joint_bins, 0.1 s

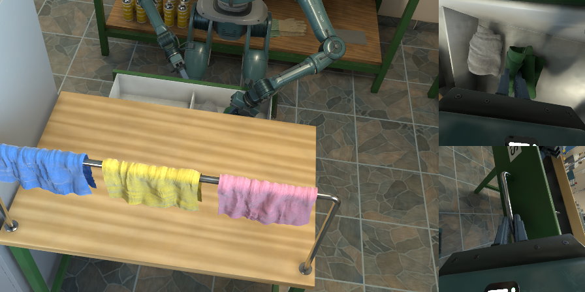R joints -38 36 -20 122 -142 11 -95, 283 -131 696, 68 57 -46, 56 0 83, 12. L joints 53 36 -82 92 80 -53 48, 429 57 697, -1 -50 -86, 0 86 -50, 11. Torso joints 334. Base. Camera 1755 58 2210, -61 -2 -79, -11 99 7

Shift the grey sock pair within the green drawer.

128 128 128 128 128 128 128 1 128 126 128 127 127 128 130 15 128 128 128 128
